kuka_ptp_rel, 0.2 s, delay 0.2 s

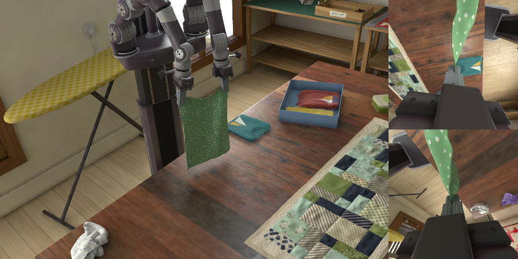R joints -20 39 9 103 -17 34 -53, 444 -92 385, 0 -17 -98, 100 -5 1, 5. L joints -12 26 31 90 -7 33 -76, 453 122 385, 1 6 -100, -100 5 -1, 2. Torso joints 995. Base. Camera 1784 -619 1214, -76 33 -56, 45 89 -9

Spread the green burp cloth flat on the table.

R: PTP_REL {A1 -0.43, A2 0.42, A3 0.03, A4 -0.45, A5 -0.97, A6 0.76, A7 1.19}
R: GRIP(0.0)
L: PTP_REL {A1 -0.03, A2 0.02, A3 0.09, A4 0.04, A5 -0.20, A6 -0.13, A7 0.22}
L: GRIP(0.0)
